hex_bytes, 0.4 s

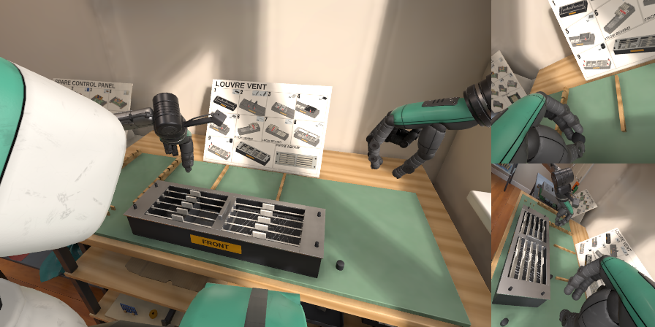R 239 237 373, -14 98 13, -74 -19 64, 20, tips 15 29 125, 23 64 125, 7 64 126, -10 40 66, -21 40 59. L -161 369 593, -1 100 5, 19 6 -98, 8, tips 15 -36 124, 23 -59 125, 7 -58 125, -10 -42 56, -22 -41 51. Base. Camera 499, -1 52 85, 100 1 0

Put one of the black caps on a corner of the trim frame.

800800800800800800CBA80080080080080080080080080080080080080080080061C85B7F97FB848BADFFF800800800800800800800800800800800800800800800800800800
